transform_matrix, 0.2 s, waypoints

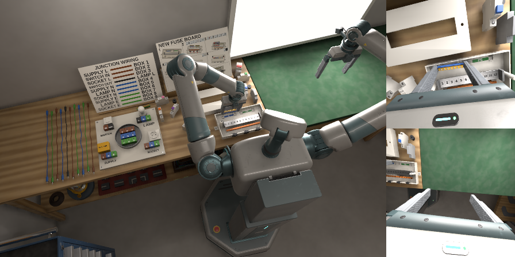R 416 -452 350, 0 0 -100, 0 -100 0, 128. L 477 16 58, 14 1 -99, 1 -100 -1, 83. Base. Camera -303 347 1408, 46 -6 -88, -19 -98 -3
right matrix: 1.000 0.000 -0.002 0.416 0.000 -1.000 0.002 -0.452 -0.002 -0.002 -1.000 0.350; gripper: 0.128
left matrix: 0.990 0.013 0.141 0.477 0.012 -1.000 0.010 0.016 0.141 -0.008 -0.990 0.058; gripper: 0.083
base: 0.000 0.000 0.000

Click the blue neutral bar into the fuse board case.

right matrix: 1.000 0.000 -0.001 0.416 0.000 -1.000 0.001 -0.452 -0.001 -0.001 -1.000 0.350
left matrix: 0.988 0.058 0.141 0.472 0.057 -0.998 0.009 0.018 0.141 -0.001 -0.990 0.038; gripper: 0.074
